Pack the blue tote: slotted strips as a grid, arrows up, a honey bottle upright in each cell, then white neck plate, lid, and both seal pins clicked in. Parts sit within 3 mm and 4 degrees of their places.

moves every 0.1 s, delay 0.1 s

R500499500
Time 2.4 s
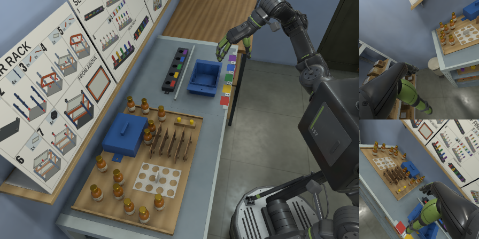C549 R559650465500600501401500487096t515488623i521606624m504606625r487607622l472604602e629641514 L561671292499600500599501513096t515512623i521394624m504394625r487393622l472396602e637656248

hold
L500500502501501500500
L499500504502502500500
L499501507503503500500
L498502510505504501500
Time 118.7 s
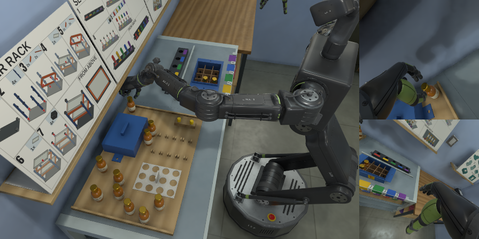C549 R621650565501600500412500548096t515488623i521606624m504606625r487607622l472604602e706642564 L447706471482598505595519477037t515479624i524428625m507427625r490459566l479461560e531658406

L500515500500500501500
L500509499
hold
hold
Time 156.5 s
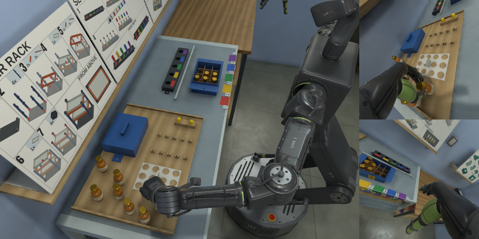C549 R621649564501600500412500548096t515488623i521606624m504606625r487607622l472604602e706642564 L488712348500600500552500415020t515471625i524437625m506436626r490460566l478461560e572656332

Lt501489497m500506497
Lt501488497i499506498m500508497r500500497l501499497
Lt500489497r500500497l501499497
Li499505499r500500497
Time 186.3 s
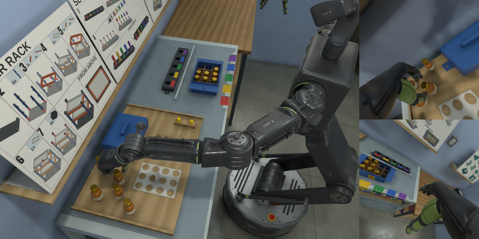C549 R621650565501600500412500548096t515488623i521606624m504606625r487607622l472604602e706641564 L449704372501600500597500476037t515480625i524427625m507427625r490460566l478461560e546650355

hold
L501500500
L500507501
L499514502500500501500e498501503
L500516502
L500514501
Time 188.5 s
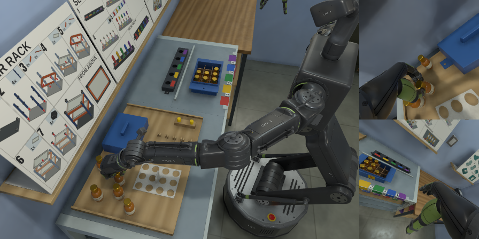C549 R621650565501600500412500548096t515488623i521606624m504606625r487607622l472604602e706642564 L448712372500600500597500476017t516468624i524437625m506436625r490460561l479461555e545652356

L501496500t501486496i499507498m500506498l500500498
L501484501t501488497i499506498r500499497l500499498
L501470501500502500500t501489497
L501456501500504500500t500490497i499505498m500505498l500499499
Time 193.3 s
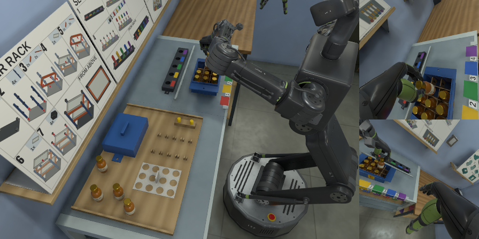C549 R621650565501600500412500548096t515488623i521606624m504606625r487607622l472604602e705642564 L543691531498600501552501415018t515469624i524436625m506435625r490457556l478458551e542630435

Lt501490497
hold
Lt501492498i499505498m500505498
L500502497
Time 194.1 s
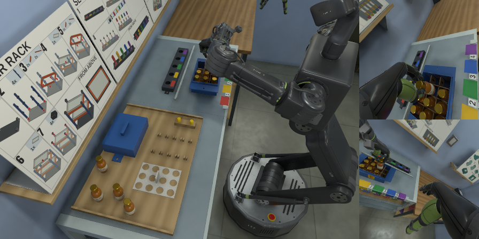C549 R621650565501600500412500548096t515488623i521606624m504606625r487607622l472604602e705642564 L543695530499600500552501414018t515469624i524436625m506436625r490457556l478458551e541632434

L501514499
L501516499t500492498i499504499
L501520498
L500523498t501491498
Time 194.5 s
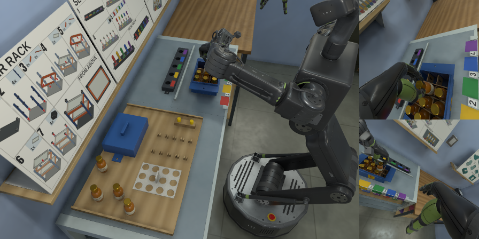C549 R621650565501600500412500548096t515488623i521606624m504606625r487607622l472604602e706642564 L543704531499600500552501415018t515469624i524436625m506435625r490457556l478458551e541636436

L500524499
L501519499
L501512498
L501504498t500492498m500504499
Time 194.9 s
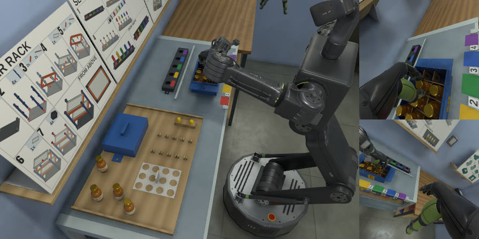C549 R621650565501600500412500548096t515488623i521606624m504606625r487607622l472604602e706642564 L543712531499600500552501414018t515469624i524436625m506435625r490457556l478458551e540642437

L500500499t500493498e502498504
hold
Li500503499r500500501l501500501
Lt501494499m500503499
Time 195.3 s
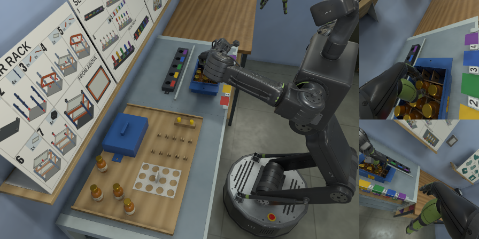C549 R621650565501600500412500548096t515488623i521606624m504606625r487607622l472604602e705642564 L543713531499600500552501414018t515469624i524436625m506435625r490457556l478458551e541641437

hold
L500498498t501493498i499503499
L499498497
Lt500494498r500500501
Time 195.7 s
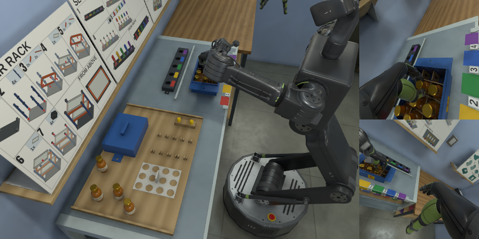C549 R621650565501600500412500548096t515488623i521606624m504606625r487607622l472604602e705642564 L543713531499600500552501414018t515469624i524436625m506435625r490457557l478458552e541641437

Lt500494498l500501501
Lt501491498i499505499m500505498
Lt501489497r499500499l500500499
L500499499t500494499i500503499m500503499r500500499l500499499
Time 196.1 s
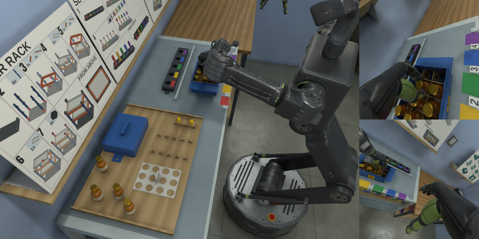C549 R621650565501600500412500548096t515488623i521606624m504606625r487607622l472604602e705642564 L542713530499600500552501414018t515469624i524436625m506435625r490457558l478459552e540641437

Lt500499500i500500499m500501500r501500500
Lt500503500i500498500m500498500r500500501l500500501
Lt500504500i500496500m500496500
Lt500505500i500495500m500495500
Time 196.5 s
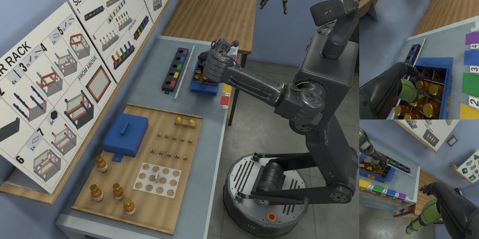C549 R621650565501600500412500548096t515488623i521606624m504606625r487607622l472604602e705642564 L542713530499600500552501414021t515471624i524435625m506434626r490457558l478458552e540641437

Lt500504500r500500501
Lr500502503l500500502
Lr500501504l501502505
L501494498t500504500i500497501m500497500r500500504l501501503
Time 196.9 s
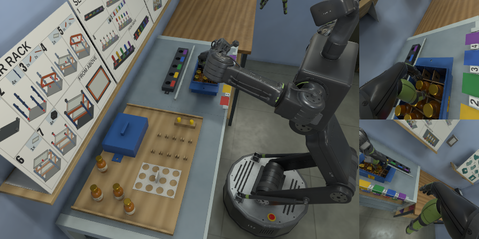C549 R621650565501600500412500548096t515488623i521606624m504606625r487607622l472604602e705642564 L542713530499600500552501414030t515475624i524430625m506430626r490459560l478459554e540641437

L501482498i500497500r500500503l500500503
L498470494500498500500l500500502
L494462486500495500500r500500502
L489464473500493500500r500500502e496476476
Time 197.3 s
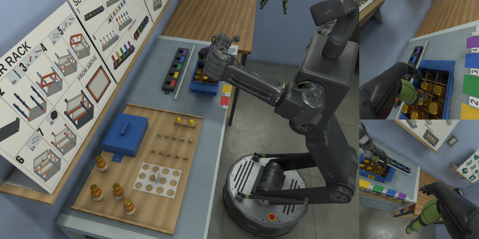C549 R621650565501600500412500548096t515488623i521606624m504606625r487607622l472604602e705642564 L542704529499600500554501416036t515479624i524428625m506427626r490459563l478460558e540638435

L484475460500493500500l501500501e492480465
L480488452500494500500r500501501e490488457
L478495449500495500500r500501501l500501501e490494454
L478499449500495499500l500501501e492497453
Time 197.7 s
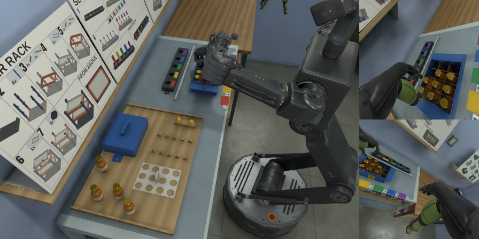C549 R621650565501600500412500548096t515488623i521606624m504606625r487607622l472604602e705642564 L535695512498600501562502421037t515479624i524427625m506427626r490459565l479460559e537629420

L478500449499494499500e495499453
L478500449499494500500e498501453
L478499449499495500500e501502452
L479499449500495500500e504503452
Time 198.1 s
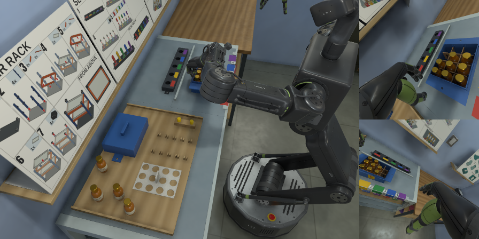C549 R621650565501600500412500548096t515488623i521606624m504606625r487607622l472604602e705642564 L525696490499600501568501427037t515479624i524427625m506427626r490460566l478461560e535629399

L478500449500494500500
L478500449500494500500
L478500449499495500500
L478499449499495500500e515508456
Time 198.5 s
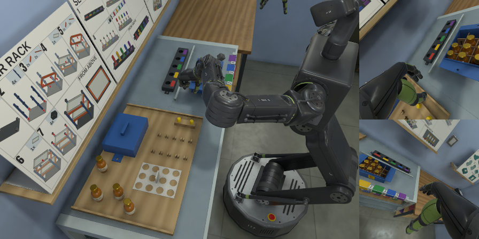C549 R621650565501600500412500548096t515488623i521606624m504606625r487607622l472604602e705642564 L516696468499600501574501433037t515479624i524427625m506427626r490460566l478461560e538632378

L478499449500494500500e517510459
L478499450500494500500e519512460
L478500449499494500500e520514463
L478500449499494500500e521515466
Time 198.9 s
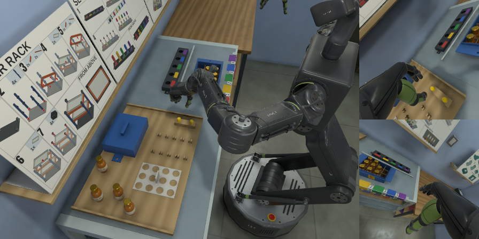C549 R621650565501600500412500548096t515488623i521606624m504606625r487607622l472604602e705642564 L507696447500600501579501439037t515479624i524427625m506427626r490460566l478461560e545637359

L478500449500494500500e522515469
L478500449500494500500
L478499450500495500500
L478499450499495500500
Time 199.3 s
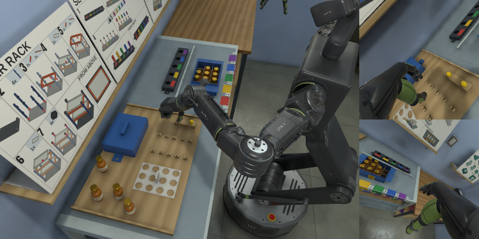C549 R621649565501600500412500548096t515488623i521606624m504606625r487607622l472604602e705642564 L496696422500600501585501447037t515479624i524427625m506427626r490460566l478461560e557645343

L478500450499494500500
L478500450500494500500
L478500450500494500500
L478500450499494500500
